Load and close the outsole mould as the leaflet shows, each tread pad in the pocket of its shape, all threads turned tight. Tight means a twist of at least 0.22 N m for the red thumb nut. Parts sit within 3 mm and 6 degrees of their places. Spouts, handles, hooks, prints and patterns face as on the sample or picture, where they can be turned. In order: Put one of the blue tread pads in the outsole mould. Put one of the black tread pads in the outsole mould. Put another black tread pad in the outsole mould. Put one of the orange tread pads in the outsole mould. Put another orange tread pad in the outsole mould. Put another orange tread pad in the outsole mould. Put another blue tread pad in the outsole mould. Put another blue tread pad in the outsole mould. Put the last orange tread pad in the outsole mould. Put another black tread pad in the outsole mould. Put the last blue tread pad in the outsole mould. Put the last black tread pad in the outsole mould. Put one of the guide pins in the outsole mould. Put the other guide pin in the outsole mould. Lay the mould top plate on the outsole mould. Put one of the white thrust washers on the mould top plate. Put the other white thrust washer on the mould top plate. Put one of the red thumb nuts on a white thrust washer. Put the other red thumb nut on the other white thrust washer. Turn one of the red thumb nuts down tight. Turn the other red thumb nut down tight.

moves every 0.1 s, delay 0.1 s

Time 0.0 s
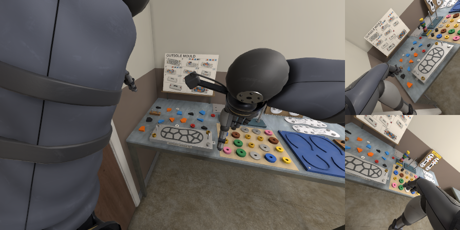C534 R540562317500600500553500585096t515488623i521606624m504606625r487607622l472604602e599524260 L451551364500600500448500415096t515512623i521394624m504394625r487393622l472396602e486487288 E531534

hold
R500497500 L500497500
R500491500e500491500 L500491500e500492500
R500483500e500483500 L500483500e500483500
R500477499e500478500 L500477499e500478500
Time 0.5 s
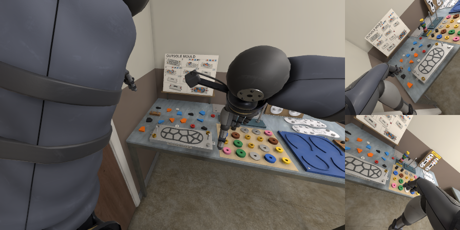C534 R540562317500600500553500585096t515488623i521606624m504606625r487607622l472604602e599525260 L451550364500600500448500415096t515512623i521394624m504394625r487393622l472396602e486488287 E531534

R500474499e500477500 L500474499e500478499
R500475500e499477500 L500475500e500478499
R500478500e500478500 L500478500e500479500
R500480500e500479500 L500480500e500479500
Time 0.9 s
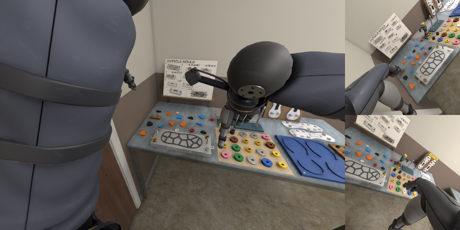C534 R540561318500600500553500585096t515488623i521606624m504606625r487607622l472604602e599524260 L451549364500600500448500415096t515512623i521394624m504394625r487393622l472396602e486488287 E531534

R500480500e500479500 L500480500e500479500
R500480500e500480500 L500480500e500479500
R500484499e501481501 L500483500e500480501
R500491499e501487501 L500491500e500485502
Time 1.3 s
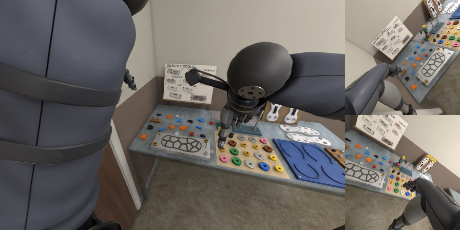C534 R540561318500600500553500585096t515488623i521606624m504606625r487607622l472604602e599524260 L451549364500600500448500415096t515512623i521394624m504394625r487393622l472396602e486487287 E531534

hold
R500500501
hold
hold
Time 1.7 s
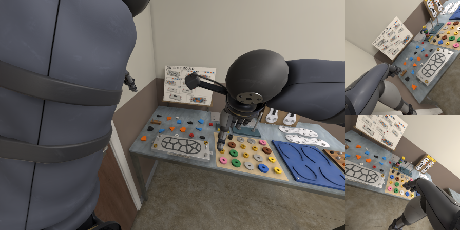C534 R540563317500600500553500585096t515488623i521606624m504606625r487607622l472604602e599524260 L451551364500600500448500415096t515512623i521394624m504394625r487393622l472396602e486487288 E531534

hold
B502500497
B506500488
B512500476
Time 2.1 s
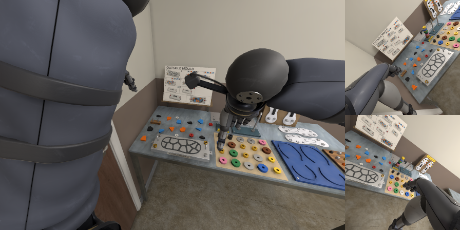C534 R540562318500600500553500585096t515488623i521606624m504606625r487607622l472604602e599524261 L451551364500600500448500415096t515512623i521394624m504394625r487393622l472396602e486487288 E531534

R503501501 L503500501 B518499464
B524499454
L504500502 B529499445
L503500501 B532498438
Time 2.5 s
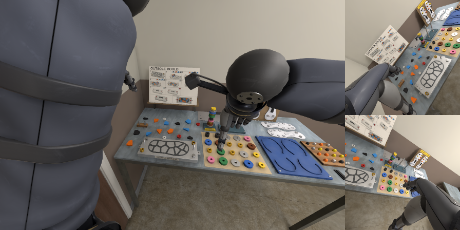C534 R540562317500600500553500585096t515488623i521606624m504606625r487607622l472604602e600524260 L451551364500600500448500415096t515512623i521394624m504394625r487393622l472396602e486487288 E532534

R501499500 B535498430
R502499499 B538497426
L502499499 B541497423
B541497421
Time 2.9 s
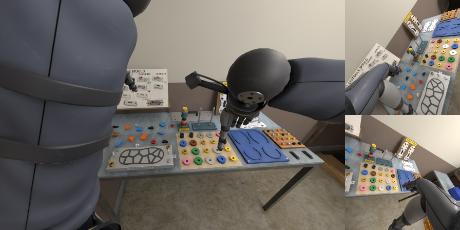C534 R541562317500600500553500585096t515488623i521606624m504606625r487607622l472604602e597524261 L451551364500600500448500415096t515512623i521394624m504394625r487393622l472396602e483487286 E532534

B540497423
B539497424
B537497429
B534498435
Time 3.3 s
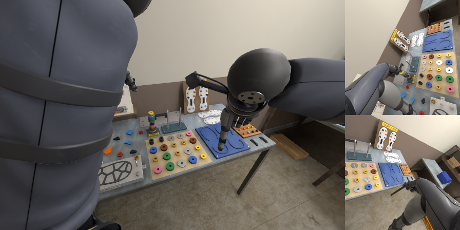C534 R541563317500600500553500585096t515488623i521606624m504606625r487607622l472604602e597524261 L451551364500600500448500415096t515512623i521394624m504394625r487393622l472396602e483487285 E531534

B530498443
B526498451
R498499499 L498499499 B521499461
B515499473
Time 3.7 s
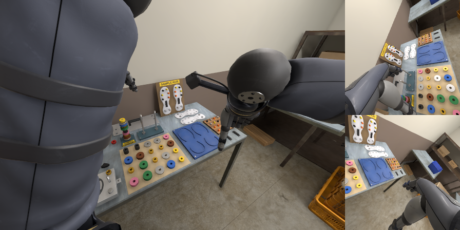C534 R540563317500600500553500585096t515488623i521606624m504606625r487607622l472604602e598524260 L451551364500600500448500415096t515512623i521394624m504394625r487393622l472396602e484487286 E531534

L497499498 B509499483
R496499499 L496500497
hold
hold
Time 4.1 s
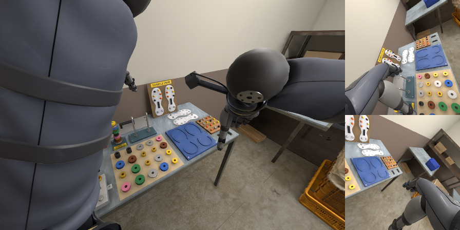C534 R540563317500600500553500585096t515488623i521606624m504606625r487607622l472604602e599524260 L451551364500600500448500415096t515512623i521394624m504394625r487393622l472396602e486487287 E531534

R500500499 L499499500
hold
hold
hold
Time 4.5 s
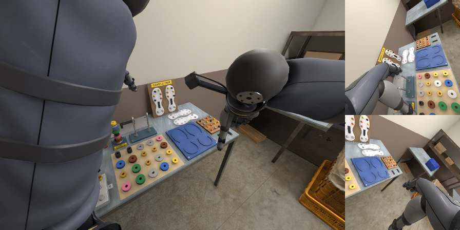C534 R540563317500600500553500585096t515488623i521606624m504606625r487607622l472604602e599524260 L451551364500600500448500415096t515512623i521394624m504394625r487393622l472396602e486487288 E531534

hold
B500500500
R499500500
R498502499499500503500
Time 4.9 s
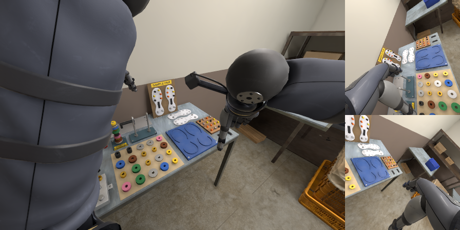C534 R540563317500600500553500585096t515488623i521606624m504606625r487607622l472604602e599524260 L451551364500600500448500415096t515512623i521394624m504394625r487393622l472396602e486487288 E531534

R494506497498499507500
R490508495496499511500e506507499
R486510492494499514500e507507498
R481511490493499519500e510511497
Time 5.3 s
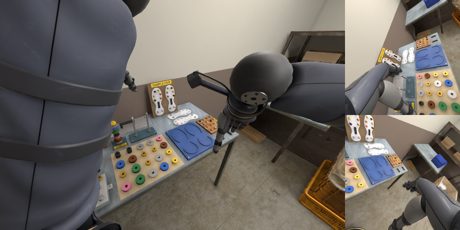C534 R536565316488599496551510585096t515488623i521606624m504606625r487607622l472604602e600526260 L451551364500600500448500415096t515512623i521394624m504394625r487393622l472396602e486487288 E531534

R476510487491499523500e513516497
R473507485489500527500e513518497
R471503482488501531500e515523496
R469497480486503535500e517526494
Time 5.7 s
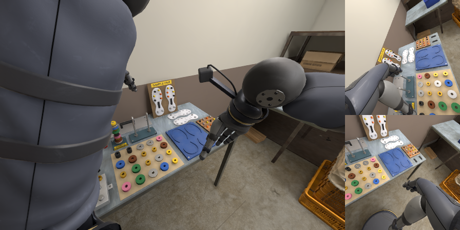C534 R524568310454587482542539582096t515488623i521606624m504606625r487607622l472604602e605532259 L451551364500600500448500415096t515512623i521394624m504394625r487393622l472396602e486487288 E531534

R469488479483505538500e517526492
R471478480481506541500e518529490
R475469483479508544500e518531488
R483460488475511546500e517531486
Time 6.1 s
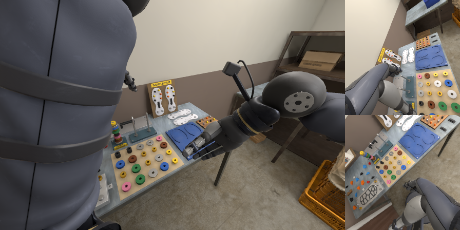C534 R511562301418550472519571568096t515488623i521606624m504606625r487607622l472604602e612543256 L451551364500600500448500415096t515512623i521394624m504394625r487393622l472396602e486487288 E531534

R494452495472513547500e516532484
R507447504469515548500e516536482
R522447513466516548500e515535479
R536452523464517548500e514535476
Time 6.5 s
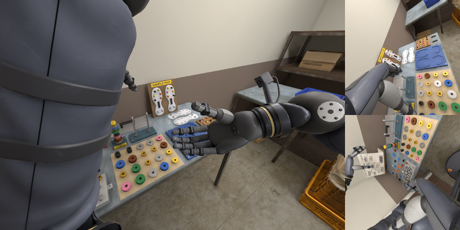C534 R508537301406466489465588531096t515488623i521606624m504606625r487607622l472604602e619557250 L451551364500600500448500415096t515512623i521394624m504394625r487393622l472396602e486487288 E531534

R550462531461518548500e512537475
R563476538459518548500e511535472
R572493541457518547500e509532470
R577511541456518546500e507530469
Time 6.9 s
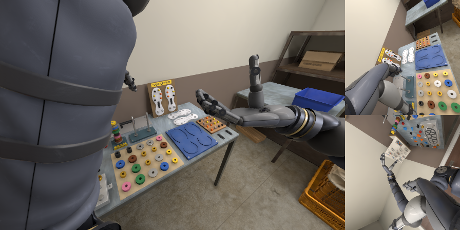C534 R533521317453424545416554504096t515488623i521606624m504606625r487607622l472604602e624571239 L451551364500600500448500415096t515512623i521394624m504394625r487393622l472396602e486487288 E531534

R579531537455518545500
R576549530455517542500
R570565521455517540500e503522467
R562576509456516539500e501521467
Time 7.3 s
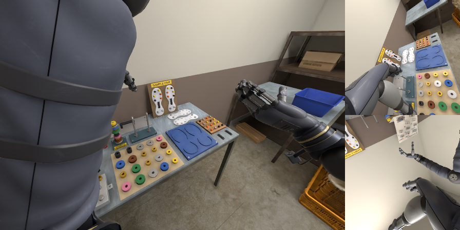C534 R568538333512460591401496512096t515488623i521606624m504606625r487607622l472604602e627581225 L451551364500600500448500415096t515512623i521394624m504394625r487393622l472396602e486487288 E531534

R551583497456515536500e500517468
R540584486457514533500e500513469
R528583475459513531500e499510471
R519578466461512528500e499507472
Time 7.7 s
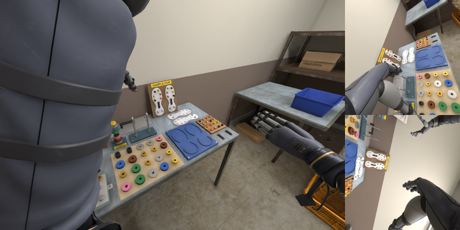C534 R589576330534535587418465546096t515488623i521606624m504606625r487607622l472604602e627588211 L451551364500600500448500415096t515512623i521394624m504394625r487393622l472396602e486487288 E531534

R511571460463511525500e499504474
R504562456465509522500e499503477
R499552454468508519500e499501480
R495543455471507516500e499500482
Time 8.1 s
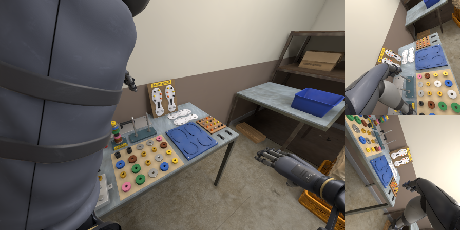C534 R593607311523584550440472575096t515488623i521606624m504606625r487607622l472604602e627591200 L451551364500600500448500415096t515512623i521394624m504394625r487393622l472396602e486486288 E531534

R494534457474506514500e498500485
R493527461477504512500e499499487
R493520467481503510500e499498490
R494514473485502507500e500497492
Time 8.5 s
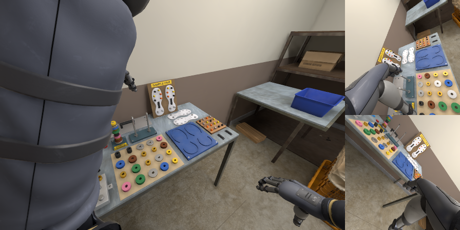C534 R589622292507599515450491586096t515488623i521606624m504606625r487607622l472604602e626591192 L451551364500600500448500415096t515512623i521394624m504394625r487393622l472396602e486487288 E531534

R495509480489502505500e500499493
R496506487493501504500e499501497
R499502494496500502500
hold
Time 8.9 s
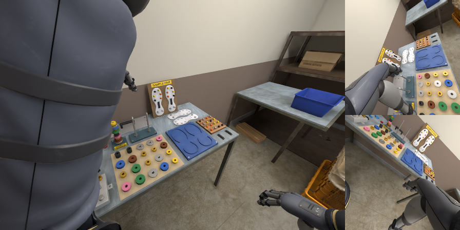C534 R587626283500600501452499588096t515488623i521606624m504606625r487607622l472604602e626590189 L451551364500600500448500415096t515512623i521394624m504394625r487393622l472396602e486487288 E531534

R500500500
hold
hold
E492503
E469512
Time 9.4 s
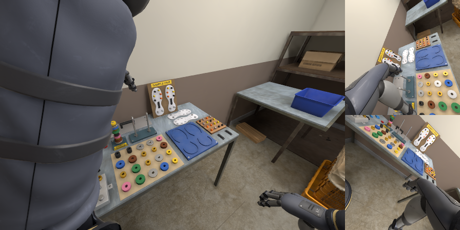C534 R587626283500600500452500588096t515488623i521606624m504606625r487607622l472604602e626590189 L451551364500600500448500415096t515512623i521394624m504394625r487393622l472396602e486487288 E531534

E435526
E402539
E380548
E374550
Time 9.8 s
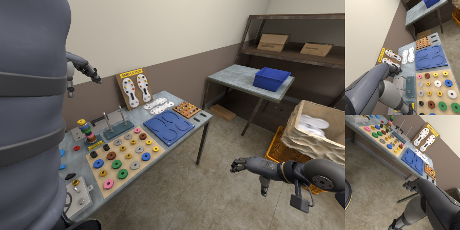C540 R569623306500600500430500571096t515488623i521606624m504606625r487607622l472604602e632588227 L415548346500600500473500404096t515512623i521394624m504394625r487393622l472396602e470484282 E515540

E385546
E413535
E449521
hold
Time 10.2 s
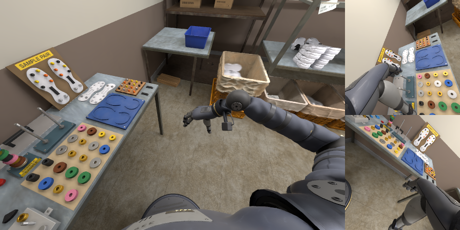C551 R527619330500600500405500532096t515488623i521606624m504606625r487607622l472604602e619584288 L372544297500600500519500402096t515512623i521394624m504394625r487393622l472396602e449480265 E489551

hold
hold
hold
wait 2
L491502498496499503500e497499500
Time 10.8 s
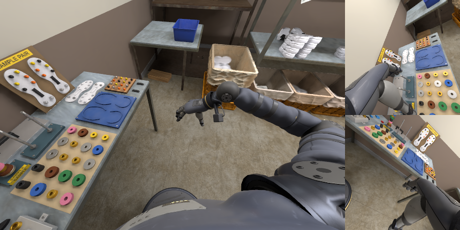C552 R522619332500600500404500527096t515488623i521606624m504606625r487607622l472604602e616583294 L369544291500600500524500403096t515512623i521394624m504394625r487393622l472396602e447480262 E486552

L481504496491498506500e493502504
L471506494484498510500e492511519
L464508493479497513500
L462509493475498515500
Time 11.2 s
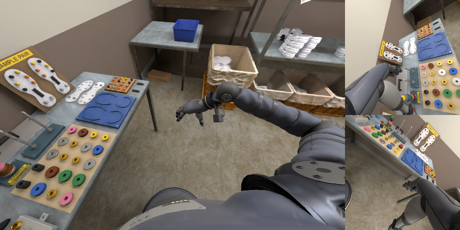C552 R522619332500600500404500527096t515488623i521606624m504606625r487607622l472604602e616584294 L359546288489598483528486405096t515512623i521394624m504394625r487393622l472396602e445482266 E486552

L463508493473499516500
L466506493472499516500
L469505493471500515500
L472505495471501514500
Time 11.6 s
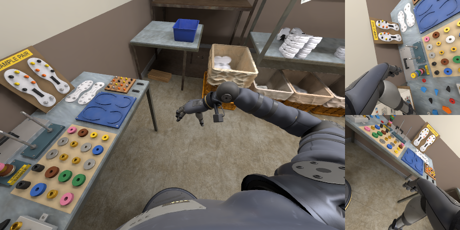C552 R522619332500600500404500527096t515488623i521606624m504606625r487607622l472604602e616583294 L344548284472582451535461415096t515512623i521394624m504394625r487393622l472396602e441494281 E486552

L475506497471502513500e495539528
L478505498471502513500e497541526
L480504499471502513500e497545524
L483504500470503512500e498548522
